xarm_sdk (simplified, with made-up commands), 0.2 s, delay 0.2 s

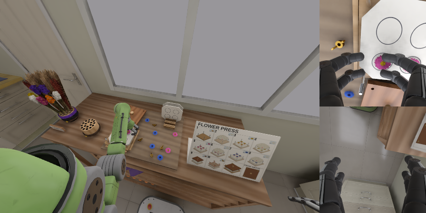R 237 -552 153, 0 0 -100, 98 22 0, 126, tips 18 -74 147, 18 74 147, -18 74 147, -18 -74 147. L 481 347 54, 1 0 -100, -8 100 0, 31, tips 18 23 130, 18 -23 131, -18 -23 131, -18 23 130. Base. Camera 112 21 759, 69 18 -70, 25 -97 0
right.set_servo_cartesian([236.6, -552.0, 153.2, -180.0, 0.0, 102.7])
right.set_gripper_position(850)
right.move_thumb(18.4, -73.8, 146.7)
right.move_index(18.4, 73.7, 146.7)
right.move_middle(-18.4, 73.7, 146.7)
right.move_ring(-18.4, -73.7, 146.7)
left.set_servo_cartesian([481.4, 347.0, 54.2, -180.0, 0.4, -175.6])
left.set_gripper_position(207)
left.move_thumb(18.4, 23.3, 130.1)
left.move_index(18.4, -23.4, 130.8)
left.move_middle(-18.4, -23.3, 130.9)
left.move_ring(-18.4, 23.1, 130.4)
base.move(0.0, 0.0, 0.0)

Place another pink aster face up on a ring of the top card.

right.set_servo_cartesian([236.3, -552.6, 153.0, -180.0, 0.0, 102.7])
right.move_middle(-18.4, 73.6, 146.7)
right.move_ring(-18.4, -73.6, 146.7)
left.set_servo_cartesian([467.9, 255.8, 48.0, -179.7, 0.2, -158.9])
left.move_thumb(18.4, 23.5, 130.1)
left.move_index(18.4, -23.7, 130.7)
left.move_middle(-18.4, -23.5, 130.8)
left.move_ring(-18.4, 23.4, 130.3)
base.move(0.1, 0.2, 0.0)
